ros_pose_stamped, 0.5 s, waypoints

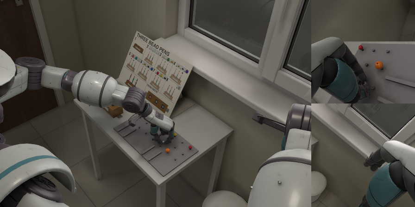R 594 -582 1175, -1 0 -100, 100 0 -1, 119, tips 21 -14 152, 30 130 154, 6 130 155. L 731 -66 750, 2 -4 -100, -59 81 -4, 2, tips 21 -42 153, 24 -76 155, 9 -54 87. Base. Camera -16 -640 1823, 57 47 -67, 64 -77 0
right_pose: {position: {x: 0.5942, y: -0.5823, z: 1.1753}, orientation: {x: -0.707, y: -0.707, z: 0.003, w: 0.003}}
right_gripper: {position: 0.1190}
right_thumb: {thumb_x: 0.0213, thumb_y: -0.0136, thumb_z: 0.1519}
right_index: {index_x: 0.0300, index_y: 0.1296, index_z: 0.1536}
right_middle: {middle_x: 0.0057, middle_y: 0.1303, middle_z: 0.1545}
left_pose: {position: {x: 0.7306, y: -0.0656, z: 0.7503}, orientation: {x: -0.310, y: 0.950, z: -0.020, w: 0.005}}
left_gripper: {position: 0.0021}
left_thumb: {thumb_x: 0.0210, thumb_y: -0.0424, thumb_z: 0.1531}
left_index: {index_x: 0.0239, index_y: -0.0757, index_z: 0.1546}
left_middle: {middle_x: 0.0085, middle_y: -0.0540, middle_z: 0.0868}
base: {forward: 0.0000, left: 0.0000, turn_left: 0.000}

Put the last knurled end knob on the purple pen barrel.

right_pose: {position: {x: 0.5939, y: -0.5824, z: 1.1755}, orientation: {x: -0.707, y: -0.707, z: 0.003, w: 0.003}}
left_pose: {position: {x: 0.7313, y: -0.0649, z: 0.7503}, orientation: {x: -0.310, y: 0.950, z: -0.020, w: 0.005}}
left_gripper: {position: 0.0053}
left_thumb: {thumb_x: 0.0210, thumb_y: -0.0396, thumb_z: 0.1532}
left_index: {index_x: 0.0235, index_y: -0.0761, index_z: 0.1546}
left_middle: {middle_x: 0.0086, middle_y: -0.0539, middle_z: 0.0925}
base: {forward: -0.0001, left: 0.0000, turn_left: 0.000}
